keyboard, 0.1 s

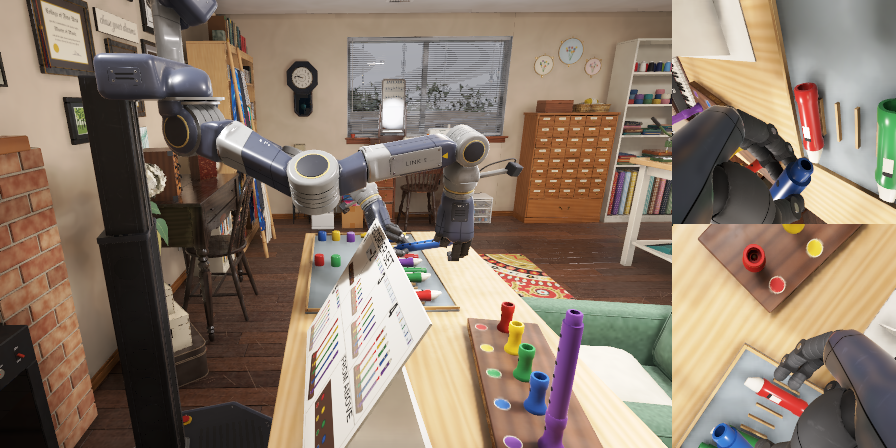R 265 301 877, 3 63 77, -4 77 -63, 54, tips 15 12 124, 24 81 126, 6 81 125, -10 40 66, -21 39 60. L 174 366 1009, 82 57 1, 31 -46 83, 17, tips 14 -31 124, 24 -63 125, 6 -64 124, -10 -43 56, -22 -42 51. Base. Camera 496, 0 29 96, 100 1 0

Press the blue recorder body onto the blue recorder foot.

L> d2 s10 e1 l1 x15
